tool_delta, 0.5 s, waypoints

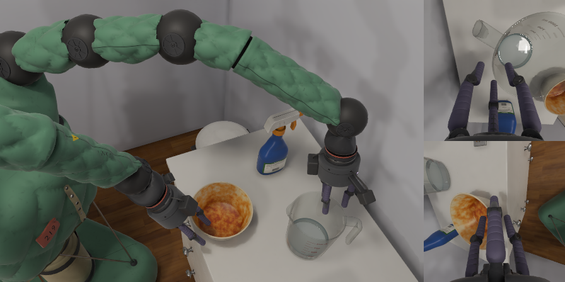R -27 816 372, 53 84 -10, -61 30 -73, 44. L 283 757 421, 10 98 -20, -66 -8 -75, 44. Camera 880, 0 78 62, 100 -1 0

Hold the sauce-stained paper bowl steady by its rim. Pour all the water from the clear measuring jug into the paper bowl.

R500498513500501501500 L500504506499500501500
